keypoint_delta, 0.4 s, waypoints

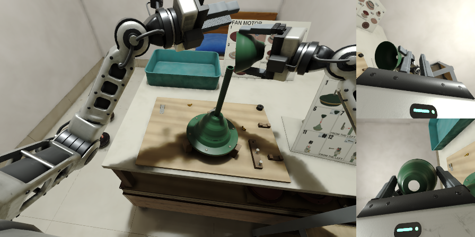R 181 184 410, -74 17 65, 26 96 4, 102. L 107 89 373, 94 -9 34, 12 -82 -57, 22. Base. Head 8 49. Camera 513, 0 75 66, 100 0 0

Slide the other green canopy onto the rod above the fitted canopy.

R490485487527446494467444509 L500500499499497503499498503 B500500500 E499500
